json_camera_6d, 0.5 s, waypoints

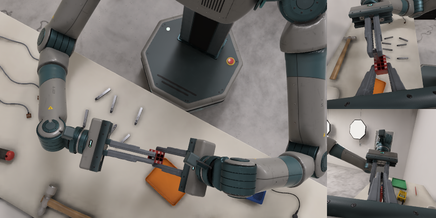R -34 124 749, 97 23 -4, -23 96 -16, 7. L -10 134 811, -65 -4 76, 24 -96 16, 33. Camera 1003, 0 -16 -99
{"right": {"position": [-0.034, 0.124, 0.749], "rotation": [-0.001, -0.160, -0.987, -0.229, 0.961, -0.156], "gripper": 0.007}, "left": {"position": [-0.010, 0.134, 0.811], "rotation": [-0.724, -0.287, -0.627, 0.241, -0.957, 0.160], "gripper": 0.033}}

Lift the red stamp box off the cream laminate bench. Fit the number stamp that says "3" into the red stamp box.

{"right": {"position": [-0.034, 0.126, 0.765], "rotation": [-0.002, -0.165, -0.986, -0.229, 0.960, -0.160], "gripper": 0.000}, "left": {"position": [-0.010, 0.134, 0.811], "rotation": [-0.724, -0.288, -0.627, 0.241, -0.957, 0.160], "gripper": 0.023}}
